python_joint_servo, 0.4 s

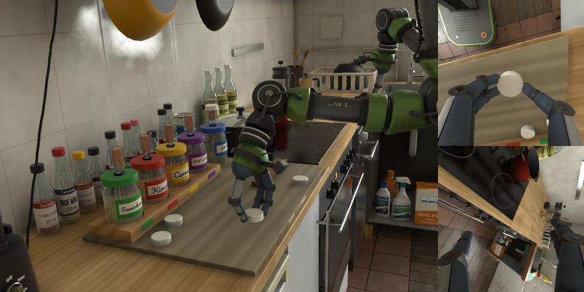R joints 37 -21 141 0 -111 -1, 351 -423 230, 61 -44 -65, 53 -38 76, 126, tips 0 -75 146, 12 74 147, -12 74 147. L joints 23 -19 115 -34 -75 -119, 332 391 65, 1 0 -100, 16 99 0, 34, tips 0 26 145, 12 -27 147, -12 -24 146. Torso joints 816. Base. Camera -113 1100 460, 57 -77 -28, -81 -58 -6
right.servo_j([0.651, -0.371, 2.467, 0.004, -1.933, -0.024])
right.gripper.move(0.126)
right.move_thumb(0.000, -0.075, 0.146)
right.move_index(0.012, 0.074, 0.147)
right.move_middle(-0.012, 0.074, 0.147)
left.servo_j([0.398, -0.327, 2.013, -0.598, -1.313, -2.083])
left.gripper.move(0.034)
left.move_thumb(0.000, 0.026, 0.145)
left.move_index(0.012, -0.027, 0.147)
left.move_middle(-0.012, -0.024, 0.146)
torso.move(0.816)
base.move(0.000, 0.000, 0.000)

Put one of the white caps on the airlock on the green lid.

left.servo_j([0.399, -0.047, 2.017, -0.570, -1.561, -2.244])
left.gripper.move(0.019)
left.move_thumb(0.000, 0.008, 0.139)
left.move_index(0.012, -0.010, 0.142)
left.move_middle(-0.012, -0.009, 0.142)
